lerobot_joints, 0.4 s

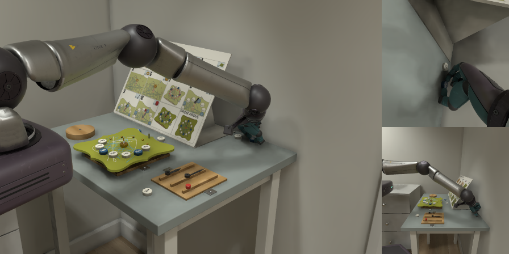R joints -1 89 -50 45 -66 -56 38, 804 -120 1, 49 -23 -84, 42 91 0, 9, tips 17 29 106, 18 63 107, 7 44 72, -10 40 64, -21 40 57. Torso joints 712. Base. Camera -263 -646 507, 75 55 -37, 59 -81 2
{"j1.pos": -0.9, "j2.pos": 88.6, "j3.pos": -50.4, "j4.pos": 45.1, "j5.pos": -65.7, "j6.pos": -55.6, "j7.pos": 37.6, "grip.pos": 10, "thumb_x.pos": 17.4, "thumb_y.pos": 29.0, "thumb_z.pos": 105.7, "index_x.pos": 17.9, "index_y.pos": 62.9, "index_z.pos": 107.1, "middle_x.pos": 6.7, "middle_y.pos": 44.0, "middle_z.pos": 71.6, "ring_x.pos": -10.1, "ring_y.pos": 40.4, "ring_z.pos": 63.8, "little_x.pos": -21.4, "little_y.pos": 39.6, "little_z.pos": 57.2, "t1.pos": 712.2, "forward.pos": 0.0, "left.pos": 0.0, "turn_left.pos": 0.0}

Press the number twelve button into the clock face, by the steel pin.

{"j1.pos": -3.4, "j2.pos": 84.4, "j3.pos": -50.6, "j4.pos": 52.3, "j5.pos": -65.7, "j6.pos": -57.7, "j7.pos": 35.3, "grip.pos": 0, "thumb_x.pos": 18.4, "thumb_y.pos": 42.1, "thumb_z.pos": 100.7, "index_x.pos": 19.9, "index_y.pos": 48.9, "index_z.pos": 101.1, "middle_x.pos": 6.7, "middle_y.pos": 44.0, "middle_z.pos": 66.8, "ring_x.pos": -10.0, "ring_y.pos": 40.3, "ring_z.pos": 59.2, "little_x.pos": -20.3, "little_y.pos": 40.6, "little_z.pos": 54.5, "t1.pos": 712.2, "forward.pos": 0.0, "left.pos": -0.2, "turn_left.pos": 0.0}
